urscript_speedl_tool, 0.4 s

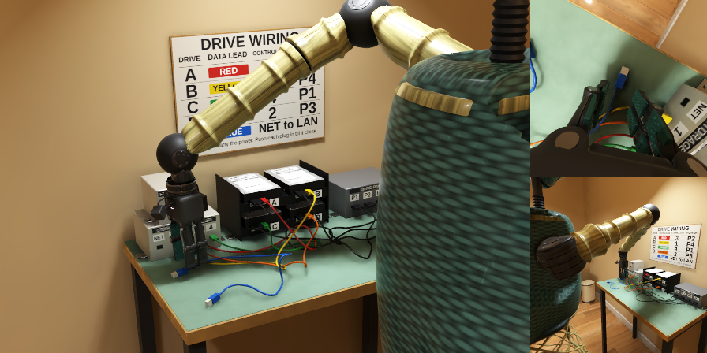R -183 578 1279, 4 100 2, -57 0 82, 41. Base. Camera 619, -1 30 95, 100 3 0

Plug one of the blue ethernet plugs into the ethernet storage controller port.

speedl(in_tool([-0.003, -0.006, 0.010, 0.00, 0.04, 0.06]), a=5)
rq_move(211)
set_base([0.000, 0.000, 0.000])
